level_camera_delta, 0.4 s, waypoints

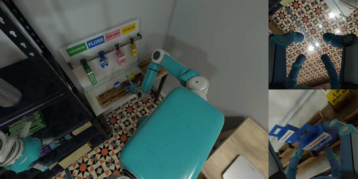R -29 905 584, -50 50 71, 29 87 -41, 124, tips 0 -98 105, 31 0 124, 0 39 123, -31 0 124. L -289 460 26, -1 100 0, 66 0 75, 48, tips 0 31 123, 30 0 124, 0 -30 124, -30 0 124. Base. Camera 976, 1 86 52, 100 -1 0

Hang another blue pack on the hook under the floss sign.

R484442503500500500499t500499500i488500497m500501500r512500496 L500500500500500500501t500500500i500500500m500500500r500500500 B500500500
